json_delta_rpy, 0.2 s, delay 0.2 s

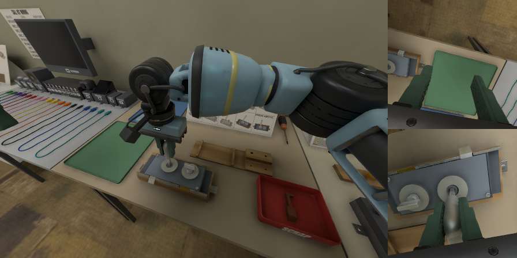R 473 60 122, -1 1 -100, 35 94 0, 19. L 403 301 305, 1 -1 -100, 33 95 0, 54. Base. Camera 223 -5 420, 76 -4 -65, -5 -100 0

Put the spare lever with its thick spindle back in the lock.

{"right": {"position": {"x": -0.3, "y": 0.1, "z": -2.9}, "grip": 0.00}}
